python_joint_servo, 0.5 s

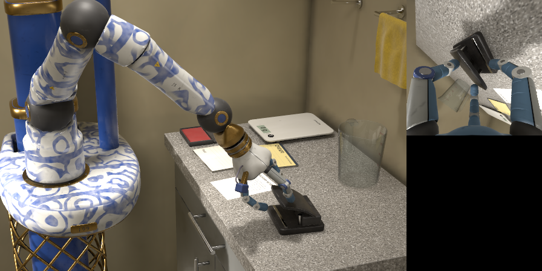R joints -10 40 51 116 -56 11 -103, 334 462 74, 6 58 -82, -91 -30 -28, 63, tips 0 -40 147, 34 20 147, -34 20 147. Torso joints 480. Camera 1573 -97 799, -88 27 -39, 30 95 -1
arm.servo_j([-0.175, 0.690, 0.898, 2.027, -0.983, 0.189, -1.806])
arm.gripper.move(0.063)
arm.move_thumb(0.000, -0.040, 0.147)
arm.move_index(0.034, 0.020, 0.147)
arm.move_middle(-0.034, 0.020, 0.147)
torso.move(0.480)

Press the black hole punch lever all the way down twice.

arm.servo_j([-0.313, 0.700, 0.710, 2.034, -1.115, 0.068, -1.659])
arm.gripper.move(0.056)
arm.move_thumb(0.000, -0.037, 0.146)
arm.move_index(0.028, 0.017, 0.146)
arm.move_middle(-0.030, 0.017, 0.145)
